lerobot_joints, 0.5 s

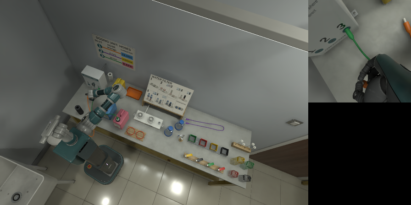R joints 44 110 -74 127 -124 40 13, 387 -445 118, 84 17 -51, -39 -47 -80, 0, tips 18 38 106, 19 53 107, 6 45 62, -10 43 56, -22 41 51. Torso joints 693. Base. Camera -491 28 1631, 15 -44 -88, -87 -48 9
{"j1.pos": 43.5, "j2.pos": 109.7, "j3.pos": -74.4, "j4.pos": 127.0, "j5.pos": -123.5, "j6.pos": 39.7, "j7.pos": 12.7, "grip.pos": 0, "thumb_x.pos": 18.2, "thumb_y.pos": 37.6, "thumb_z.pos": 105.7, "index_x.pos": 19.1, "index_y.pos": 53.1, "index_z.pos": 106.9, "middle_x.pos": 6.4, "middle_y.pos": 44.7, "middle_z.pos": 62.4, "ring_x.pos": -10.0, "ring_y.pos": 42.9, "ring_z.pos": 55.9, "little_x.pos": -21.8, "little_y.pos": 41.4, "little_z.pos": 50.7, "t1.pos": 693.0, "forward.pos": 0.0, "left.pos": 0.0, "turn_left.pos": 0.0}

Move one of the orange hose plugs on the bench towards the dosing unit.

{"j1.pos": 42.0, "j2.pos": 85.9, "j3.pos": -61.4, "j4.pos": 113.9, "j5.pos": -124.0, "j6.pos": 78.0, "j7.pos": -8.6, "grip.pos": 0, "thumb_x.pos": 19.5, "thumb_y.pos": 46.3, "thumb_z.pos": 101.5, "index_x.pos": 20.8, "index_y.pos": 44.7, "index_z.pos": 101.5, "middle_x.pos": 6.3, "middle_y.pos": 44.7, "middle_z.pos": 62.4, "ring_x.pos": -10.2, "ring_y.pos": 43.1, "ring_z.pos": 55.8, "little_x.pos": -21.4, "little_y.pos": 41.4, "little_z.pos": 50.7, "t1.pos": 693.0, "forward.pos": 0.0, "left.pos": 0.0, "turn_left.pos": 0.0}
